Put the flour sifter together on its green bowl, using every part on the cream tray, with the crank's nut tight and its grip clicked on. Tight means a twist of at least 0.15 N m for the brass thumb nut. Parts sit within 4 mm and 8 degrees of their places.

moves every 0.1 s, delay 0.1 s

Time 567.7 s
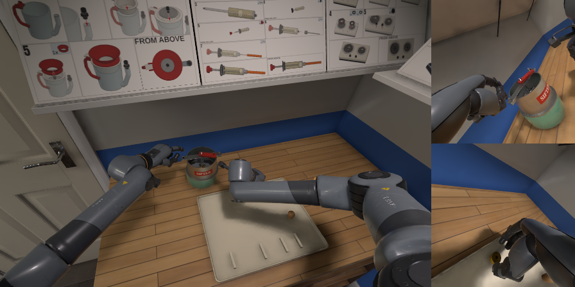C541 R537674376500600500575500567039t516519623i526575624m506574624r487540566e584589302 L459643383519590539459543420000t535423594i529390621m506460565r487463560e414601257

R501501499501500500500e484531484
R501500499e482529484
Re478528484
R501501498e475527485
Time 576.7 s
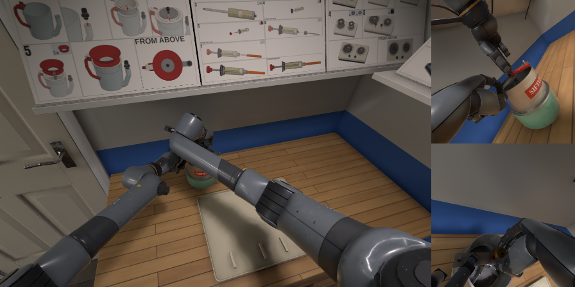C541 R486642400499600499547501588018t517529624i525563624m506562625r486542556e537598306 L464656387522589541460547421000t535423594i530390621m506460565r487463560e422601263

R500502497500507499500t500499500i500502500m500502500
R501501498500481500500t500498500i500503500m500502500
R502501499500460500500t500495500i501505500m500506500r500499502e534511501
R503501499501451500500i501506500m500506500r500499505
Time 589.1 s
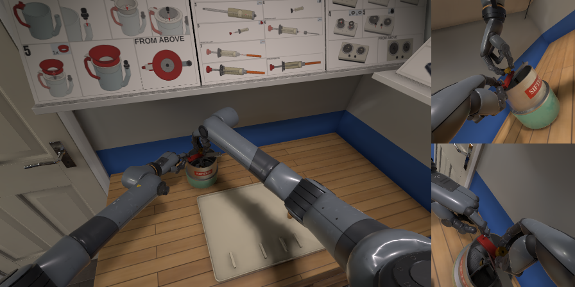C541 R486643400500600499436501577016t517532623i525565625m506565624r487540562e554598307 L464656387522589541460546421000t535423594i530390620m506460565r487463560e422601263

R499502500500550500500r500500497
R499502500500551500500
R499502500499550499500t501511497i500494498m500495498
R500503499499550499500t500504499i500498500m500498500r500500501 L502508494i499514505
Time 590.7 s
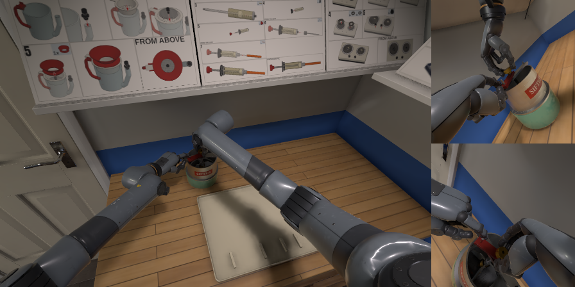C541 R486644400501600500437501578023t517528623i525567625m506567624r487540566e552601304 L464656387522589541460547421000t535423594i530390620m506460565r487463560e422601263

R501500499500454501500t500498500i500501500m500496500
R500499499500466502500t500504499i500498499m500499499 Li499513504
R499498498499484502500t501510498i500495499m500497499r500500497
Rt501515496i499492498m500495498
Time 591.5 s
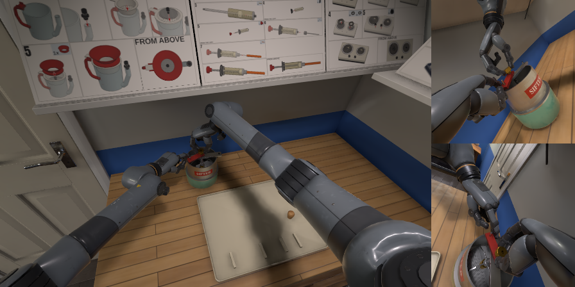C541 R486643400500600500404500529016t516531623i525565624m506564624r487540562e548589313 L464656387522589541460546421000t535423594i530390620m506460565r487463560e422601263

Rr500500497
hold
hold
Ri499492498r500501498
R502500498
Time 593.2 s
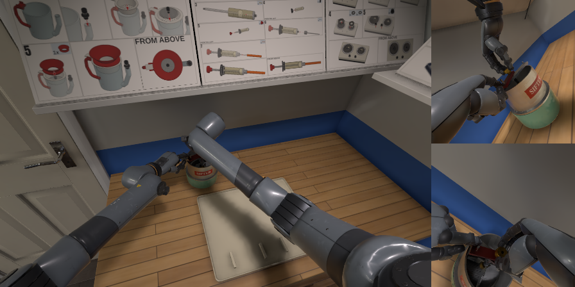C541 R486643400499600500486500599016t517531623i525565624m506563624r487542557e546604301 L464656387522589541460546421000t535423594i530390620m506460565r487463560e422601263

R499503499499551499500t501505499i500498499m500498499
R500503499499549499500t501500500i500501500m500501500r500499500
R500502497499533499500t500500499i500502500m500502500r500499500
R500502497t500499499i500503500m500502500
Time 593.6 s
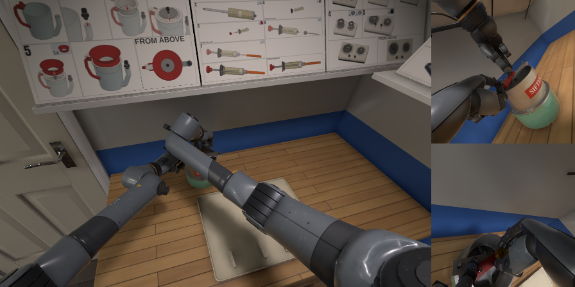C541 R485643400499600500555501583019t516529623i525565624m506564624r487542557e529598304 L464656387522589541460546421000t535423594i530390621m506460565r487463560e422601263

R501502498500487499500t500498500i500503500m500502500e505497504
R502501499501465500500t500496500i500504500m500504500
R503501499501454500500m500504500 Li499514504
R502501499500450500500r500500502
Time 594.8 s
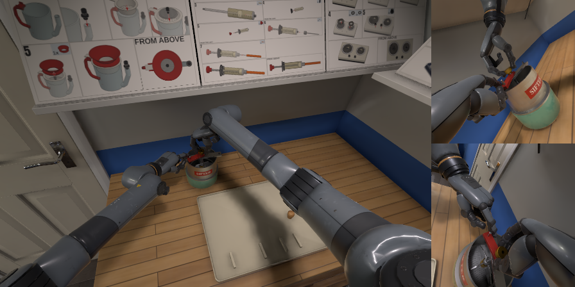C541 R486644400501600500408501539021t517528623i525567624m506564624r487541567e551593310 L464656387522589541460546421000t535423594i529390621m506460565r487463560e422601263

R501499499500505501500t500501500i500499500m500500499 Li499513504
R501501498499528500500t501507499i500496500m500498499r500500498e500515491 Li499514504
R501501498499542500500t501508498i500495499r500500497
R500502499500548500500t501508498i500495499m500496499 L502508493
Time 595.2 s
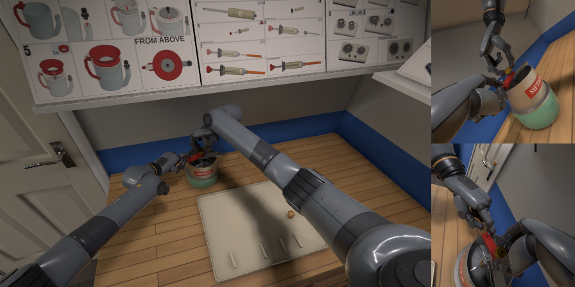C541 R486643400500600499417501555019t517530623i525567625m506564624r487541566e553593310 L464656387522589541460546421000t535423594i530390620m506460565r487463560e422601263

R498502500500550500500t501508498i500495499m500495498r500500497
R498502500500551500500t501510498i500495499m500495498r500500497
R498502499500551500500t501511497i500494499m500495498
R498503499500550500500t502512496r500500497
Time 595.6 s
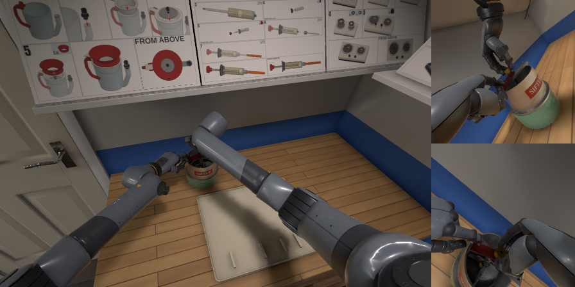C541 R486643400500600499477500597017t516530623i525565624m506562624r487541562e550602303 L464656387522589541460546421000t535423594i530390620m506460565r487463560e422601263

R498503500499550499500t501507498i500497499m500497499r500500499
R499503499499550499500t501501500i500500499m500499500r500500501 Li499514505
R499503498499542499500t501500500i500502500m500501500
R500502497500524499500t501499500i500503500m500502500
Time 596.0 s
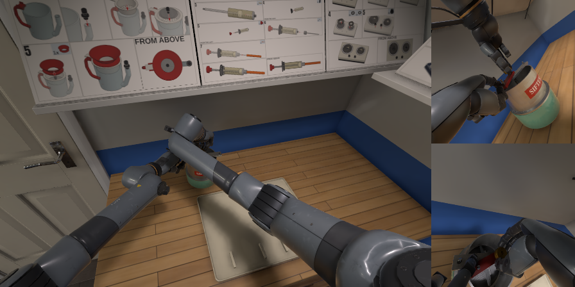C541 R485643400499600500549501587018t515529623i525565624m506562624r487541561e533599304 L464656387522589541460546421000t535423594i530390621m506460565r487463560e422601263

R500502498500501499500t501499500i500503501m500503500
R501502499500475499500t500498500i500503500m500503500 Li499513504
R502501499500458500500t500497500m500503500
R503501499501452500500i500501500e536510501
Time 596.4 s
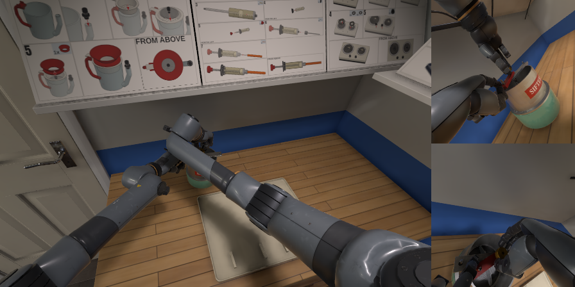C541 R485643400500600500538500593023t516527623i525569624m506566624r487541562e532598303 L464656387522589541460546421000t535423594i530390621m506460565r487463560e422601263

R502501499501450500500t500498500m500503500r500500502
R501501499500449500500t501498500i500501500r500500503 L502509494
R501501500500449501500t501504500i500497500m500497500r500500504
R501500500500449501500i500496500m500496500 Li499513503
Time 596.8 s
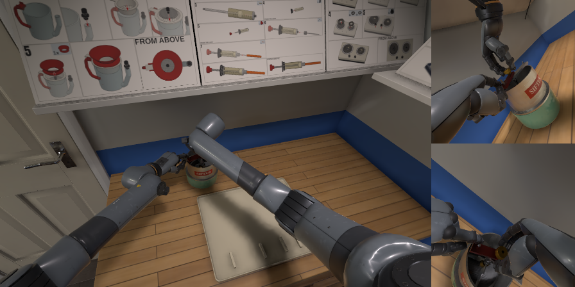C541 R485644400501600500463501593028t517525623i526570624m506569624r487541564e548603303 L464656387522589541460547421000t535423594i530390621m506460565r487463560e422601263

R501499500500451501500
R502499499500453501500t500503500i500496500m500496500
R501500498500457501500t500503500i500501500
R500499498500473502500i500498499m500499500 Li499513504
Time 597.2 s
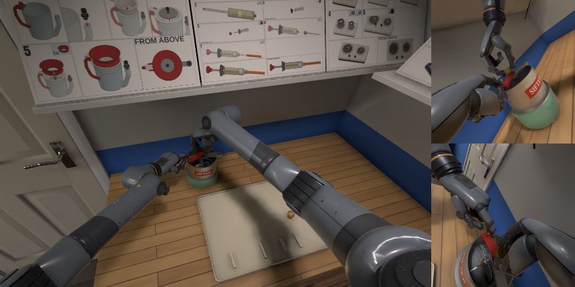C541 R486644400501600500414501552020t517529623i525567625m506565624r487541566e553594309 L464656387522589541460546421000t535423594i530390620m506460565r487463560e422601263

R500499497500493501500t501508498i500495499m500498499r500500497
R501500497499517500500t501511496i499493498m500496498
R501501499499537500500t501508497i500496499m500497498r500500497
R501501499500546500500t501510497i499493498m500495498r500500497 Li499514504
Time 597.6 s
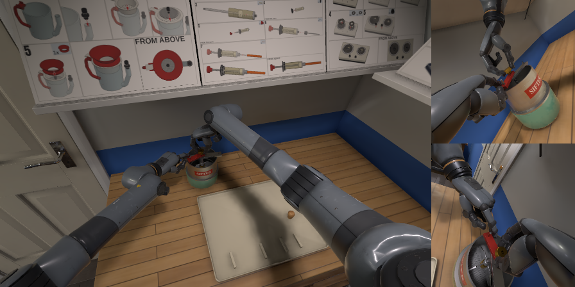C541 R486644400501600499412501548017t517531623i525565624m506564624r487541564e552592311 L464656387522589541460547421000t535423594i530389620m506460565r487463560e422601263

R499501500500549500500t501512497m500494498r500500497
R498501500500551500500t501513496i499492498
R498502500500550500500r500500497
R499502500500550500500
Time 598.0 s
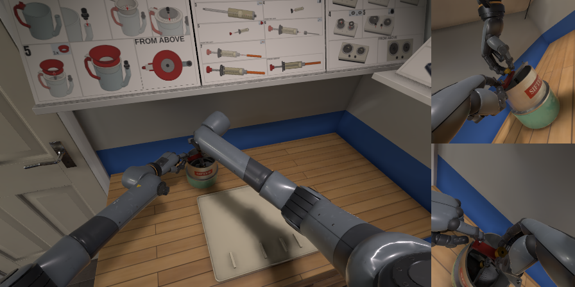C541 R486643400500600499468500595016t516531623i525565624m506563624r487541561e552601304 L464656387522589541460546421000t535423594i530390620m506460565r487463560e422601263

R499502500500551500500t502512497i500494499m500495498 Li499514505
R499502500499551499500t501505499i500498500m500498500r500500501
R499502499499549499500t501500500i500501500m500501500
R500502497500534499500t500499500i500502500
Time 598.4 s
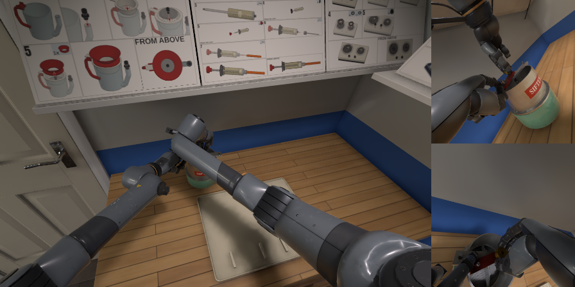C541 R485643400499600500542501591017t516530623i525564624m506563624r487541560e536600303 L464656387522589541460546421000t535423594i530390621m506460565r487463560e422601263

R500502497t500499500i500502500m500502500 Li499513504
R502502499500487499500t500498500i500503500m500502500 Li499514504
R502501500500465499500t500497500i500503500m500503500
R503501499500454500500i500502500e535512501
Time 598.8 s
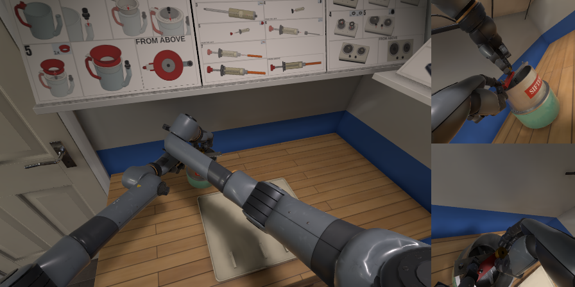C541 R486643400500600500546500589022t516528623i525567624m506566624r487541560e530597304 L464656387522588541460547421000t535423594i530389621m506460565r487463560e422601263

R502501499500450500500
R501501499501449500500t501499500m500502500r500500503
R500500500501448501500t501501500m500500501r500499506 Li499513503
R501500500500449501500t501504500i500496500m500496500 Li499513503
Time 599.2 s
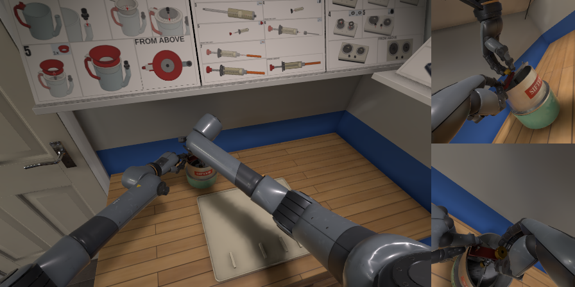C541 R485644400501600500482500598026t516526623i526569624m506568624r487541561e547603302 L464656387522588541460547421000t535423594i530390621m506460565r487463560e422601263

R502500500500449501500m500496500r500500504
R502500500500452501500i500496500m500495500
R501500499500454501500t500503500i500501500m500496500
R500499498500464501500i500498500m500499500e472460524
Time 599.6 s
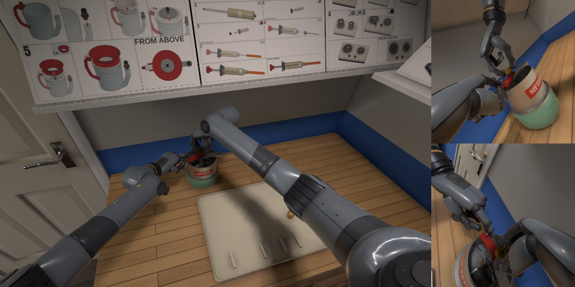C541 R486644400501600500415501552020t517529623i525567625m506564624r487540567e553596308 L464656387522589541460546421000t535423594i530390620m506460565r487463560e422601263

R500498497500482501500t501508498i500495498m500497498r500500497
R502498498500495501500t502514496i499492498m500495497
Rt501511497i500494499m500495498 Li499514504
R501500497t501511497i499493499m500495498r500500497
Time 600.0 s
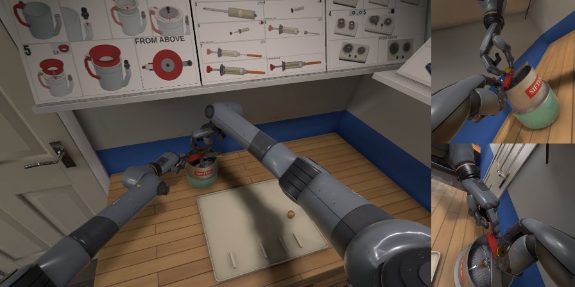C541 R486643400500600500404500529017t517531623i525565624m506563624r487540564e550588313 L464656387522589541460547421000t535423594i530390620m506460565r487463560e422601263

R500500497500507500500t501511497m500494498r500500497
R501501498499525500500t501512497e499513492
R501501499499540500500i499493498r500500497
R500501499500546500500t502514496i499492498m500493498
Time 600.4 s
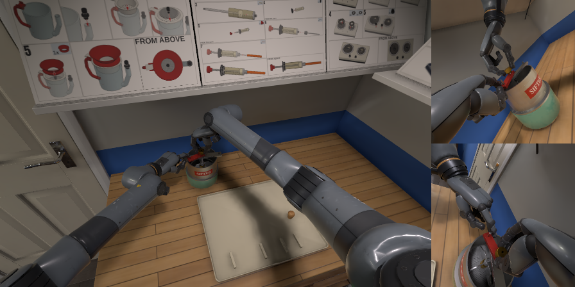C541 R486644400500600499415501552017t516531623i525564625m506563624r487540561e553592311 L464656387522589541460547421000t535423594i530390620m506460565r487463560e422601263

R499501499500548500500r500501497 Li499514505
R498501499500549500500
R498502500500550500500t502513496i499493498r500501498
R499502500499550499500 Li499514504
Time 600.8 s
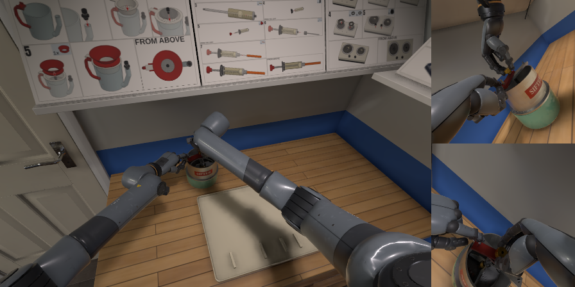C541 R486643400499600500472500596016t516531623i525564625m506563624r487541558e552601304 L464656387522589541460547421000t535423594i530390621m506460565r487463560e422601263

R499502500499550499500t501509497i500495498m500496498r500501499 Li499513504
R499502499499550499500t500503499i500498499m500499499r500500501 Li499513504
R499502498499547499500t501500500i500501500m500501500
R500501497500530498500t501500500i500502500m500502500
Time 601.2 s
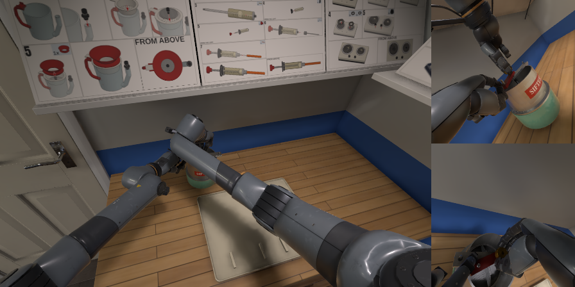C541 R485644400499600499545501589018t516529623i525564624m506563624r487542558e535600304 L464656387522588541460547421000t535423594i530390621m506460565r487463560e422601263

R500501497500508498500t501499500i500503500m500502500
R501502499500482500500t500498500i500503500m500502500
R502501499500462500500t500495500i500505500m500505500r500499501e531513501 Li499512503
R503501499501453500500m500505500r500499504
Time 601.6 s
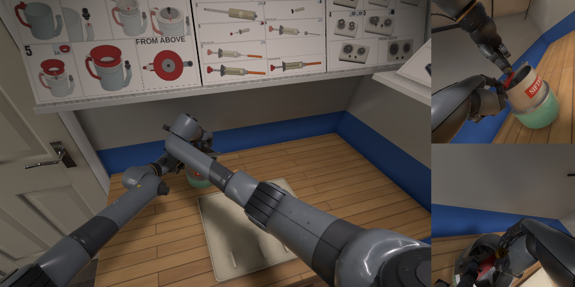C541 R485643400500600500543500590023t516528623i525567624m506566624r487542558e531597304 L464656387522588541460547421000t535423594i530389621m506460565r487463560e422601263

R502501499501450500500i500502500r500499506
R501501499500449500500m500501500r500499506 Li499513504
R501500500500449500500t501503500i500498500m500498500r500500505 Li499513504
R501500500500449501500t500505500i500496500m500495500
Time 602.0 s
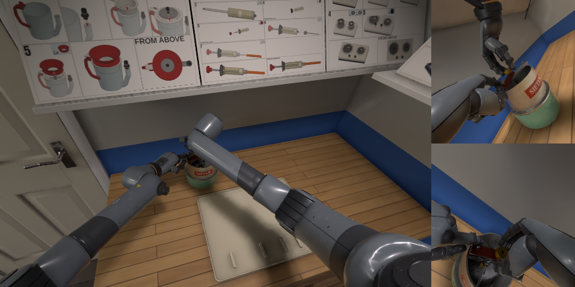C541 R485643400501600500469501595030t516524623i526570624m506571624r487540565e548603303 L464656387522589541460546421000t535423594i530389620m506460565r487463560e422601263

R501500500500449501500i500496500 Li499514504
R502500499500452501500t500504500i500496500m500495500 Li499514504
R502500499500454501500t500503500i500496500m500495500 Li499514504
R501499498500468502500t500503500i500501500e472464521 Li499514504
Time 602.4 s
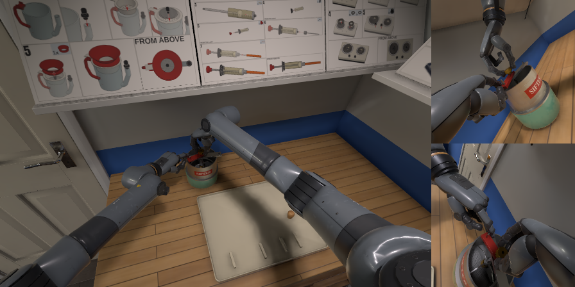C541 R486644400501600500413501549020t517529623i525566625m506565625r487540567e554595309 L464656387522589541460546421000t535423594i530390620m506460565r487463560e422601263

Ri500498499m500499499 Li499514504
R501500498500510500500t501509497i500496498m500498498r500500497e489502498 Li499514504
R501500499500531500500t501510497m500497498e495522487 Li499514504
R500501499499544500500m500496498r500500497 Li499514504
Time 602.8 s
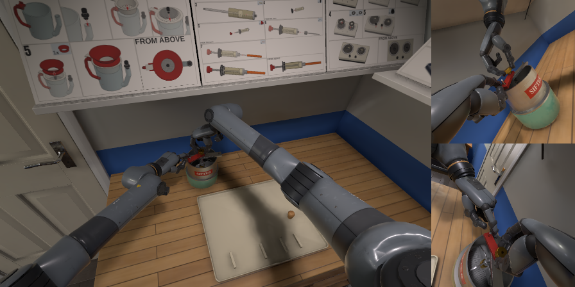C541 R486644400501600500410501543018t517530623i525565624m506564624r487541565e552590312 L464656387522588541460547421000t535423594i530390620m506460565r487463560e422601263

R499501499499549500500t501510497i500495499m500495498r500500497 Li499514504
R498501500500550500500t502511497i499494499m500494498r500500497
R498501500500551500500t502512497r500500497
R499501500500551500500t501506498i500497499m500497499r500500499
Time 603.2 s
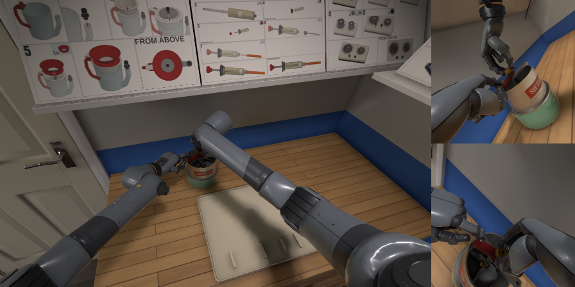C541 R486643400500600499462501592017t516531623i525565624m506564624r487541562e552602304 L464656387522589541460546421000t535423594i530390620m506460565r487463560e422601263

R499502500500551500500t499500500i500501500m500501500r500500502
R499502500500540499500t500499500
R499501499500520499500t500499500i500502500m500502500
R500501499501495499500t501498500i500503500m500502500e498491507
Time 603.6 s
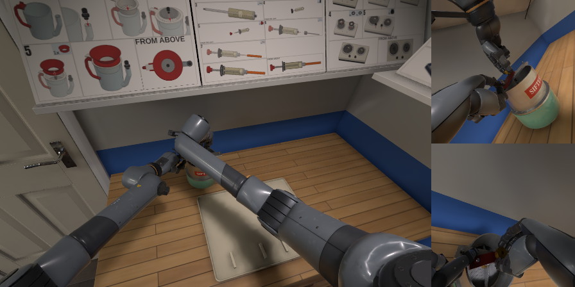C541 R486643400499600500525501597020t515529623i525566624m506565624r487541563e538602302 L464656387522589541460546421000t535423594i530390620m506460565r487463560e422601263

R501501499501469499500t501498500i500503500m500503500
R503501499500454500500i500502500
R502501499500450500500t500497500m500503500r500500501 Li499515505
R501500500501449500500t500504500i500497500m500496500r500500504
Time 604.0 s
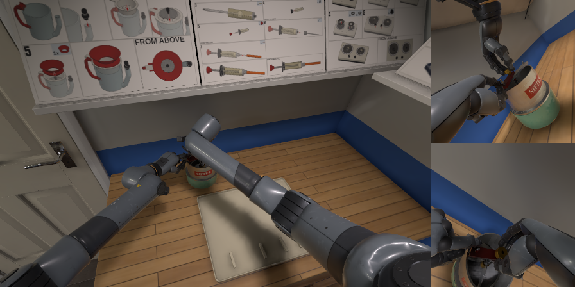C541 R485644400501600499477501597025t516527623i526569624m506568624r487541563e546603302 L464656387522589541460546421000t535423594i530390620m506460565r487463560e422601263

R501500500501449501500
R501500500500451501500t501504500
R501500499500454501500t501500500i500497500m500501500 Li499514504
R501499499500461502500t501502499i500499500m500499499 Li499513504
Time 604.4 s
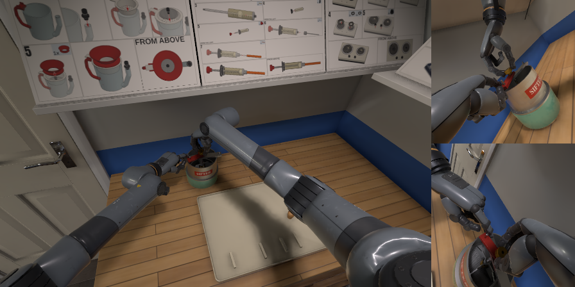C541 R486644400501600500417501555020t517530623i525567624m506565624r487541567e554597308 L464656387522588541460547421000t535423594i530390621m506460565r487463560e422601263

R500499498500479502500t500508498i500497499m500496498r500500497
R499499497499500501500t501515496i500495499m500493498
R501501498499523500500t500513496r500500497 L502508493
R501501499499540500500t501511497r500500497e501522487 Li499513503
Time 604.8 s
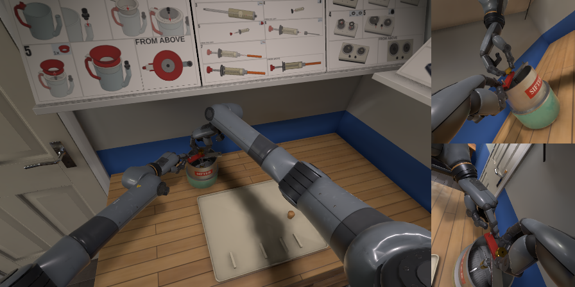C541 R486644400500600500408500538017t517531623i525566624m506565624r487541564e551590312 L464656387522588541460547421000t535423594i530390621m506460565r487463560e422601263

R501501500499548500500t501511497i500495499m500493498r500500497
R499502500500550500500t502512496i500494498m500492497r500500497
R498502500500551500500r500500497
R499502500500550500500t502514496
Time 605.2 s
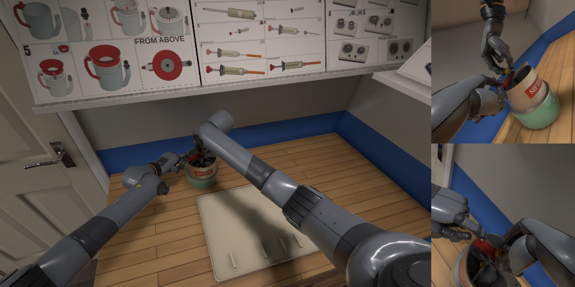C541 R486643400499600499455500590016t516531623i525565624m506564624r487541561e553601304 L464656387522589541460546421000t535423594i530390620m506460565r487463560e422601263

R499502500499550499500m500493498r500501497
R499502500499550499500t501510497i500496499m500495498r500500499
R500503499499550499500t500503499i500499500m500499500r500500501 Li499514504
R500503498499546499500t500499500i500501500m500501500
